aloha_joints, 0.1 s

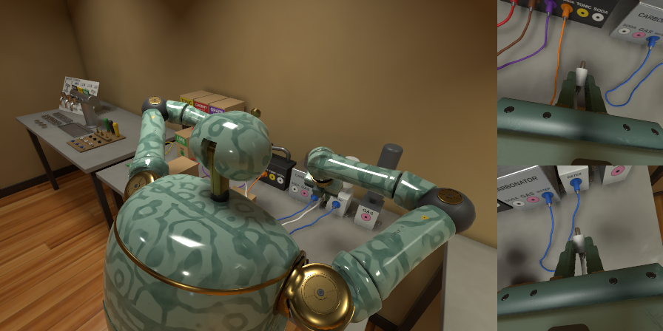R joints 125 31 -100 116 107 -97 116, 540 -99 215, 50 -2 -86, -1 -100 1, 16. L joints 143 46 -123 122 103 -76 97, 540 206 210, 49 0 -87, 0 -100 0, 16. Torso joints 222. Base. Camera -175 -272 732, 70 49 -51, 59 -80 4
[2.499, 0.801, -2.147, 2.130, 1.805, -1.329, 1.693, 0.15, 2.186, 0.540, -1.746, 2.021, 1.860, -1.702, 2.031, 0.15, 0.222, 0.000, 0.000, 0.000]

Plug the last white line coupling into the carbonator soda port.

[2.503, 0.792, -2.146, 2.132, 1.807, -1.332, 1.702, 0.00, 2.186, 0.551, -1.744, 2.030, 1.858, -1.699, 2.028, 0.00, 0.222, 0.009, 0.023, -0.002]
